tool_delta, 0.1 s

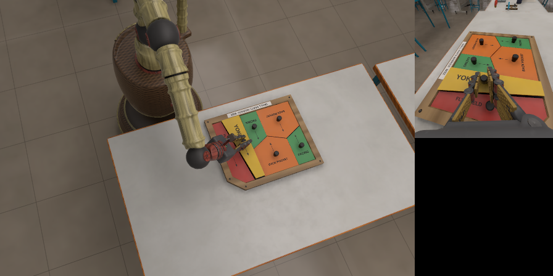R 217 1290 497, 66 60 45, 56 1 -83, 18. Base. Camera 1346, 5 93 36, 100 -6 0

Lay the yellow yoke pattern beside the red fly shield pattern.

R495501503500500500482 B500500500
